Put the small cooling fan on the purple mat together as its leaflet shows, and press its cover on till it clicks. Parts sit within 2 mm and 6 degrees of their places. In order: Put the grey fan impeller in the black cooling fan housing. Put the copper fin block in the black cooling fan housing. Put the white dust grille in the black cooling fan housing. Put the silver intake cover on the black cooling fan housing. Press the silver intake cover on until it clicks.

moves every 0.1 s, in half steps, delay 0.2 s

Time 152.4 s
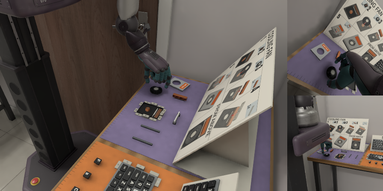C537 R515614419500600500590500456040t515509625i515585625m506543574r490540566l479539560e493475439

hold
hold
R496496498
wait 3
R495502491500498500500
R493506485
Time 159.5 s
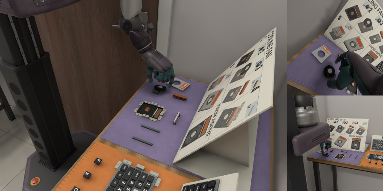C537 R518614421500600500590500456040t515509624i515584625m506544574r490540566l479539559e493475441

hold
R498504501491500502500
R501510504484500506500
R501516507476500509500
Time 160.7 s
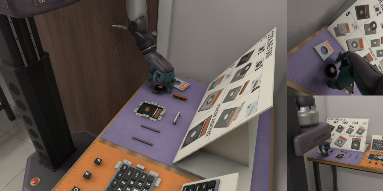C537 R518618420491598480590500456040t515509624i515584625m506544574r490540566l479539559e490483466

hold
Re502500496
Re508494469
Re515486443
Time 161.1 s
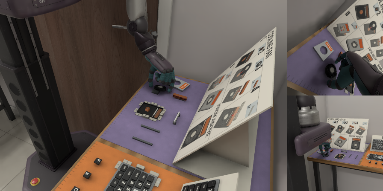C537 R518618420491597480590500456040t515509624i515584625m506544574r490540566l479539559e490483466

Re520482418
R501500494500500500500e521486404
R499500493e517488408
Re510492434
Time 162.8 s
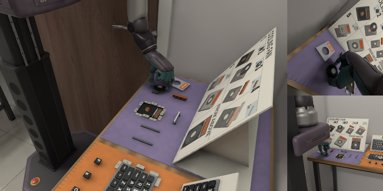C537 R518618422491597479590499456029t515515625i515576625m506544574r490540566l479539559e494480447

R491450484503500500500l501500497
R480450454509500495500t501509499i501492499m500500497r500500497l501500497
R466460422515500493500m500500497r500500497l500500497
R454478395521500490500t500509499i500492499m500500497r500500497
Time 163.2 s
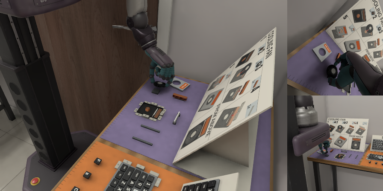C537 R517612419491598481590500457028t515516624i516574625m506544571r490540563l479539556e492473444

R450492385525500489500m500500497r500500497l500500498
R451508389525500489500
R454520398522500489500m500500497r500501497l500501498
R464530423515500493500
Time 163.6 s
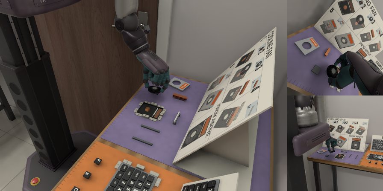C537 R510610402496600493590500456028t515517624i515575625m506544567r490540559l479539553e489470415

R473530447509500495500t501509499m500500497
R487522472
Rm500501498r500501499l500501499
hold
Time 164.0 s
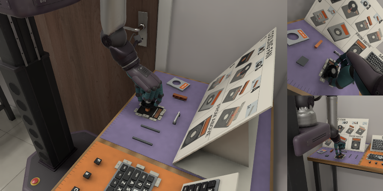C537 R506614391500600500590500456028t515517624i515575625m506544564r490541557l479540552e484475397

hold
Rr499501499l500501500
hold
R497504500
R499510498
R500516500
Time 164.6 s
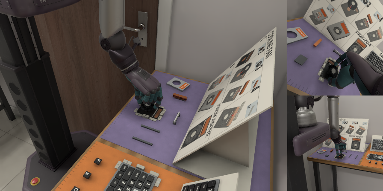C537 R506615391500600500590500456028t515517624i515575625m506545563r490542556l478542551e484476397

R500514500
R498512501
R497508500
R497506500
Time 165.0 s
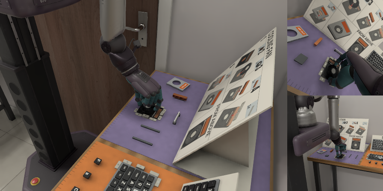C537 R506618391500600500590500456028t515517624i515575625m506545563r490542556l478542551e485478396

R497504500
hold
hold
hold
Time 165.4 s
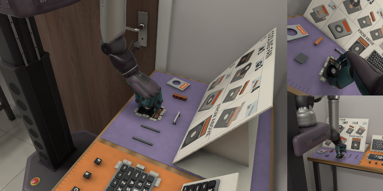C537 R506619391500600500590500456028t515517624i515575625m506545563r490542556l478542551e485480396

Rt500506499i501493499r500501500
Rt500502500i500498500
Rt500499500i500501500r500499500
Rt500497500i500503500r500499500
Rt500495500i500505500
Rt500490500i500510500m500499505r500499502l501498502
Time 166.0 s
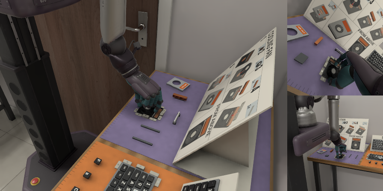C537 R506619391500600500590500456031t515515624i515577625m506545563r490542556l478542551e485480396

Rt500494500i500508500m500498507r500499506l500499503
Rm500498507r500499505l501498505
Rm500500506l500499504
Rm500501504r500500502l500500502
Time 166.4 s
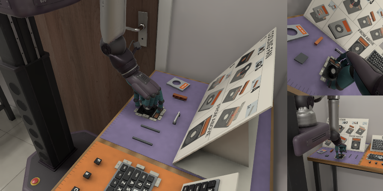C537 R506619391500600500590500456042t515507624i515586625m506543569r490540561l478540555e485480396

R497496500m500501503r500500502l500500502
R497478500r500500502
R503460503r500500502
R526444515r500500502l501500502
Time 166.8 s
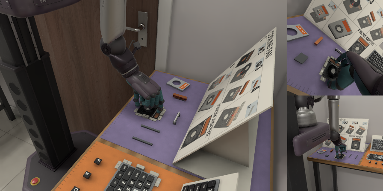C537 R506618391500600500590500456042t515507624i515586625m506543574r490540564l478539558e485479396

R555440532r500500502
R585454549
R603476557
R610502562
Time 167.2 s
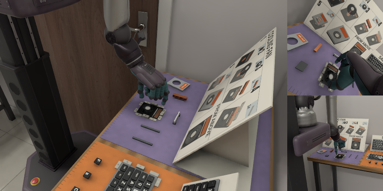C537 R513609395500600500590500456042t515507624i515586625m506543574r490540566l479539560e484470404

R603520560
R582528548
R557526533
R531516518
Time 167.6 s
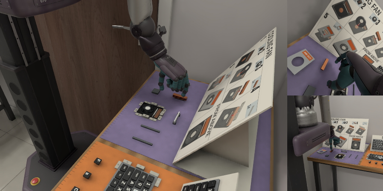C537 R531611405499600500590501456042t515507624i515586625m506543574r490540566l479539560e490473417

hold
hold
hold
hold
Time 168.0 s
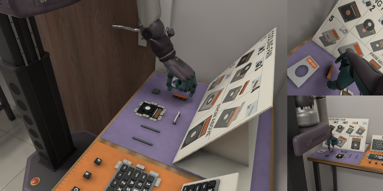C537 R535613407500600500590500456042t515507624i515586625m506543574r490540566l479539560e492475421

R497510500
R497518500
R497526500502498499500
R499524498
R497516497
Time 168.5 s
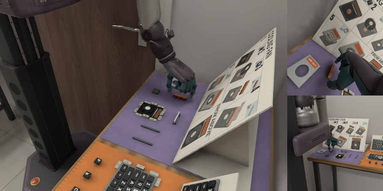C537 R535616407500600500590500457042t515507624i515586625m506543574r490540566l479539560e493478420

hold
hold
hold
Rt500505500i500495500
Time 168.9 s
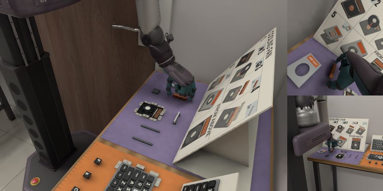C537 R535618407500600500590500457042t515507624i515586625m506543574r490540566l479539560e493480419

hold
Rt500505500i500495500
Rt500504500i500495500
Ri500495500
Rt500503500i500495500
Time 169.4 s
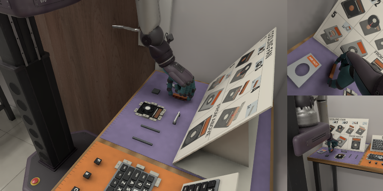C537 R535618407500600500590500457034t515513624i515580625m506543574r490540566l479539560e493480419

Rt501501500i501498500
Rt501506499i501494499m500500498r500500498l500500498
Rt501509499i501492499m500500497r500500497
Rm500500497r500500497l501500497
R497498500t500509499i501491499m500500497r500500497
R497492500m500500497r500500497l501501498
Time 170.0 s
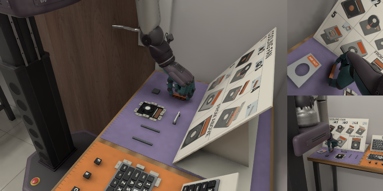C537 R535618407500600500590500457031t515514624i515577625m506544571r490540563l479539557e493480419

R497482500m500500497r500500497l500500498
R495466497499494498500
R488454492497482500500m500500497r500501497l500500498
R479454481496460501500
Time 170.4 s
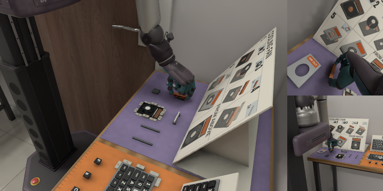C537 R535616407500600500591500458031t515514624i515577625m506544568r490540560l479540555e492478419

R467464470496440501500m500500497r500501497l500501498
R462480464496424501500
R459490464496418501500
R462496467494416500500m500501499r500501499l500501499
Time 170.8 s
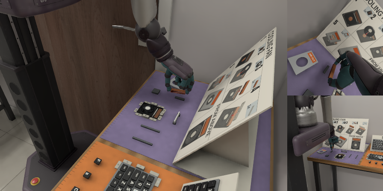C537 R531610403500600497599500486031t515515624i515577625m507544564r490541557l478541552e486472404

R463498471496420498500
R470498473496432498500
R475498477497446497500
R478502487499456498500e371580365
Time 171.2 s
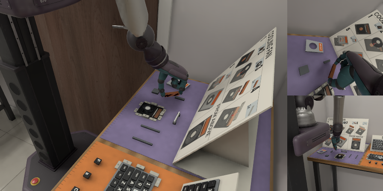C537 R525610398501600495595500531031t515515624i515577625m506545563r490542556l478542551e471475380

R481504490499462498500e324634350
R485500482495464497500e291688357
R484494472496460495500e299702400
R481490469496454495500e341672448
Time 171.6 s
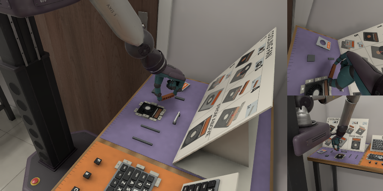C537 R522611397503600494584501554031t515515624i515577625m506545563r490542556l478542551e446492357

R476496471498446494500
R470508473499436496500
R466518471499434496500
R467524473499444496500
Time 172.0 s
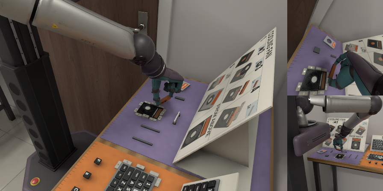C537 R519610391508599493565500576031t515515624i515577625m506545563r490542556l478542551e424518350

R472526479499462496500
R483518489
R491510495500492500500
hold
